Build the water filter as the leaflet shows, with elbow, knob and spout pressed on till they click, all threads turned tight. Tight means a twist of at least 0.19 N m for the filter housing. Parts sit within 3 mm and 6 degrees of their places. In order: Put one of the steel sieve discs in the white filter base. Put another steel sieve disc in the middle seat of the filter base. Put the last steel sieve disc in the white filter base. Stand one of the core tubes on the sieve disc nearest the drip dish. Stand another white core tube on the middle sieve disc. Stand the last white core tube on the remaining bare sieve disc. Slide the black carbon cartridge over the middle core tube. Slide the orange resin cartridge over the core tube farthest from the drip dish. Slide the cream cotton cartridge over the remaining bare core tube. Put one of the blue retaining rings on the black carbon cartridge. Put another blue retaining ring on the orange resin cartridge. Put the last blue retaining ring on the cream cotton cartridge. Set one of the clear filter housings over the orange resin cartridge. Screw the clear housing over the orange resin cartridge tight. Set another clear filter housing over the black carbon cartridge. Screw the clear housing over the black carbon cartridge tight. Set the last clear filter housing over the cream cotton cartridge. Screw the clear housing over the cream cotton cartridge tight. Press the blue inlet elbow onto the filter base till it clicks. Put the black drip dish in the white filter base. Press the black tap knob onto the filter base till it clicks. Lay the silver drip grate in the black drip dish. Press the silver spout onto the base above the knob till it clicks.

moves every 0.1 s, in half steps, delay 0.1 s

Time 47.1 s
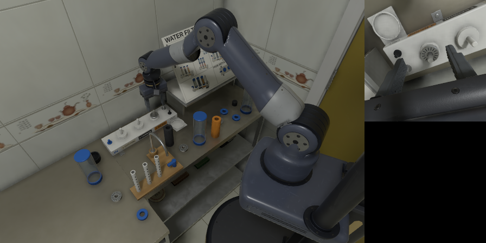C545 R473671447498600504414500450066e528562405

R563482415513518508500
R565496415513518508500
R565508415513518506500
R564520417515518506500
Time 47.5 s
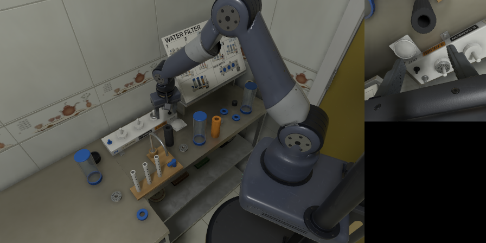C545 R484669431493599515408500460066e535550395

R559536427515518506500
R552552438513516506500
R540562454512514503500
R527564473510514503500
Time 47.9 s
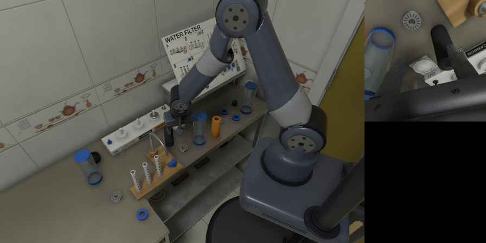C545 R497680416492596528404500473066e534547385

R518566486510514503500
R513564495508512501500
R508556501508510501500
R503544504508508503500
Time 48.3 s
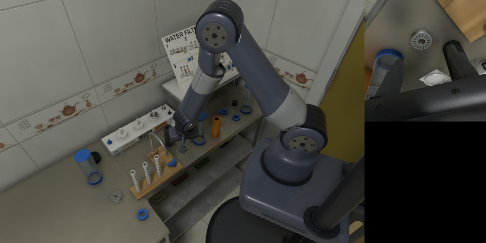C545 R500694414494593536402501482066e522557386

R502530504506506503500
R504518502
R504508502502502500500
hold
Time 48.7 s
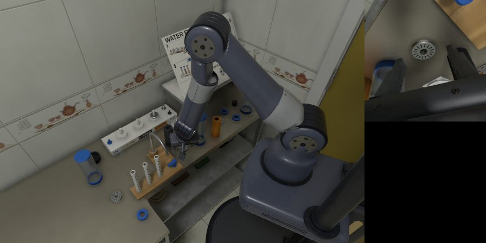C545 R500698415494592539401500485066e518562387

hold
hold
R503510510
R504522519
R502526518
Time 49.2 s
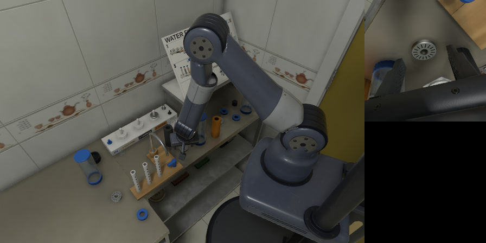C545 R500701417494592539401500485066e517564389

R501522512
R501512506
hold
hold
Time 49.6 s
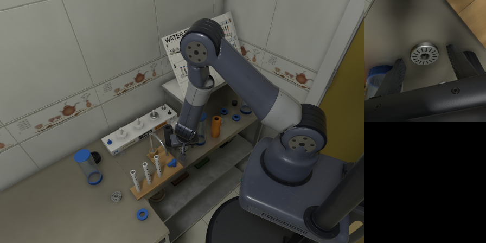C545 R500704418494592539401500485066e516567391

R502500500500500500464
hold
hold
R500498500
hold
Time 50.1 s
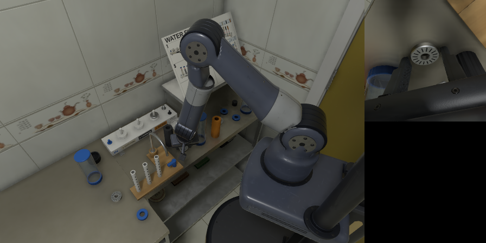C545 R500704418494592539401500485042e516567391

hold
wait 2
R500488498
R498468496
R495446491500498500500
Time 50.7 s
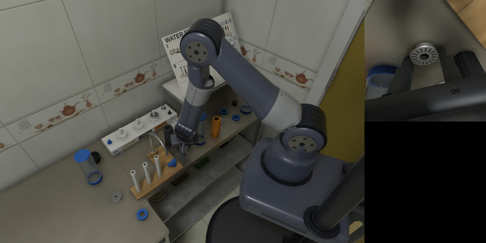C545 R500703418494592539401500485041e516566390

R493432489500494500500
R494416487500490500500
R495400487500484500500
R486402496500482500500
